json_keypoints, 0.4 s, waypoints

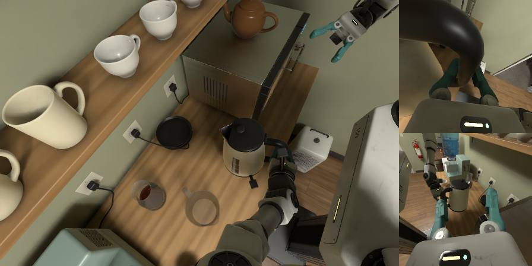R 312 -292 470, 41 89 -19, 89 -34 32, 72. L 275 -69 234, 18 -90 -41, -98 -21 4, 17. Camera 354 248 837, 29 -36 -89, -86 -51 -7
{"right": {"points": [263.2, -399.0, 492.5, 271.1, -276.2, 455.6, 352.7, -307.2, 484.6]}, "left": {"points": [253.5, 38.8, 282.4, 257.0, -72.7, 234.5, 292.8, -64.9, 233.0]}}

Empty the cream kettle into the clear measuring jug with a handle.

{"right": {"points": [263.2, -398.6, 492.6, 271.2, -275.9, 455.5, 352.8, -306.8, 484.7]}, "left": {"points": [260.1, 47.0, 312.2, 276.8, -63.7, 268.0, 295.5, -57.2, 263.5]}}
